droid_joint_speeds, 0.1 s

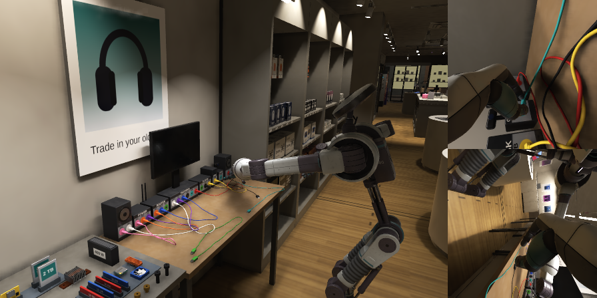R joints 98 104 -101 129 149 -47 -151, 417 -342 137, 61 44 -66, -50 86 12, 16, tips 21 33 153, 23 84 155, 9 54 92. L joints 97 6 -98 56 35 -11 -10, 974 -216 54, 81 -4 -59, -3 99 -12, 4, tips 19 -39 153, 25 -71 155, 9 -56 78. Torso joints 487. Base. Camera -138 1760 835, 49 -84 -24, -86 -50 1

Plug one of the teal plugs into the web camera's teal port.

[0.00, 0.00, 0.00, 0.00, 0.00, 0.00, 0.00, 0.86, 0.000, 0.000, 0.000, 0.000, 0.000, 0.000, 0.000, 0.000, 0.000, -0.04, -0.02, 0.06, -0.05, -0.09, -0.01, -0.04, 1.00, 0.003, 0.050, 0.011, -0.005, -0.048, 0.018, 0.000, 0.000, 0.000, 0.000, 0.000, 0.000, 0.00]
